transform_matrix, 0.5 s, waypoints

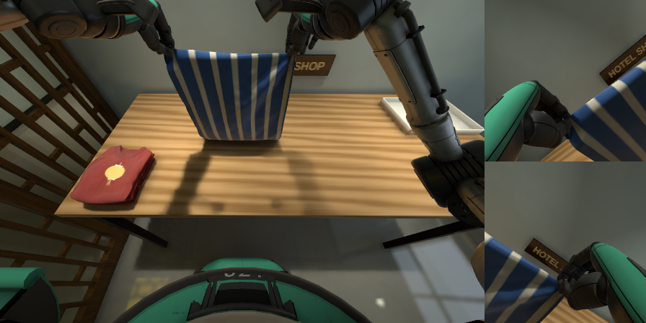R 546 -115 1176, 48 1 -88, 88 1 48, 0, tips 17 48 120, 20 59 126, 3 55 124, -12 52 122, -27 54 110. L 549 172 1176, 48 -9 -87, -85 17 -49, 0, tips 13 -48 121, 17 -59 126, 3 -53 124, -13 -49 122, -27 -51 109. Base. Head 0 48. Camera 116 0 1325, 60 0 -80, 0 -100 0
right matrix: -0.016 0.876 0.482 0.546 1.000 0.012 0.010 -0.115 0.003 0.483 -0.876 1.176; gripper: 0.000; thumb: 0.017 0.048 0.120; index: 0.020 0.059 0.126; middle: 0.003 0.055 0.124; ring: -0.012 0.052 0.122; little: -0.027 0.054 0.110
left matrix: -0.194 -0.855 0.481 0.549 -0.981 0.170 -0.094 0.172 -0.002 -0.490 -0.871 1.176; gripper: 0.000; thumb: 0.013 -0.048 0.121; index: 0.017 -0.059 0.126; middle: 0.003 -0.053 0.124; ring: -0.013 -0.049 0.122; little: -0.027 -0.051 0.109
base: 0.000 0.000 0.000
head: 0.001 0.839

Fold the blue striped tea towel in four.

right matrix: -0.015 0.951 0.308 0.482 1.000 0.014 0.006 -0.115 0.001 0.308 -0.951 1.145; thumb: 0.019 0.067 0.111; index: 0.020 0.041 0.118; middle: 0.004 0.049 0.121
left matrix: -0.193 -0.931 0.311 0.485 -0.981 0.184 -0.059 0.171 -0.002 -0.316 -0.949 1.145; thumb: 0.019 -0.068 0.110; index: 0.019 -0.037 0.117; middle: 0.004 -0.047 0.121
